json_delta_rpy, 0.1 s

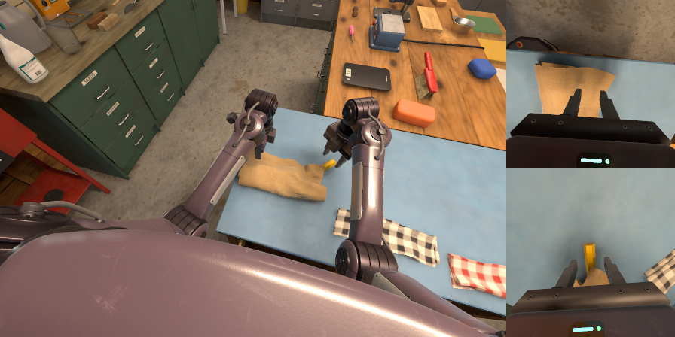R 567 -136 939, 0 0 -100, -69 -72 0, 50. L 529 107 941, 2 0 -100, 100 -1 2, 35. Base. Camera 122 18 1517, 50 14 -86, 27 -96 0

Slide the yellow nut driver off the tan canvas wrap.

{"right": {"position": {"x": 0.1, "y": 0.1, "z": -5.4}}, "left": {"position": {"x": 3.3, "y": -0.8, "z": -6.0}}}
